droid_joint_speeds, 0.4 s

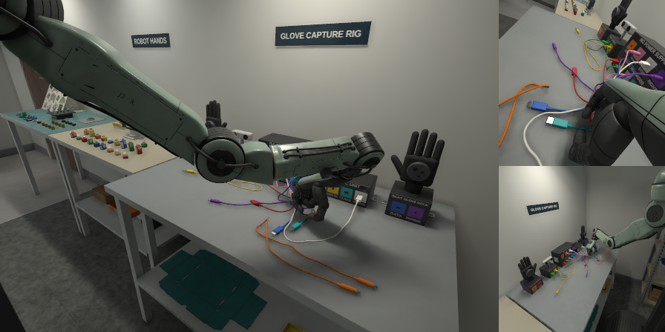R joints 43 43 51 30 -111 -97, 544 -327 27, -20 0 -98, 44 89 -8, 13, tips 22 34 129, 23 79 130, 8 52 90, -13 48 79. Torso joints 605. Base. Camera -70 -559 467, 74 53 -40, 59 -81 1

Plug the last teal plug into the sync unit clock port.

[0.01, 0.03, -0.11, 0.01, -0.03, -0.08, 0.89, 0.000, 0.000, 0.000, 0.000, 0.000, 0.000, 0.000, 0.000, 0.000, 0.000, 0.000, 0.000, 0.000, 0.000, 0.000, 0.000]
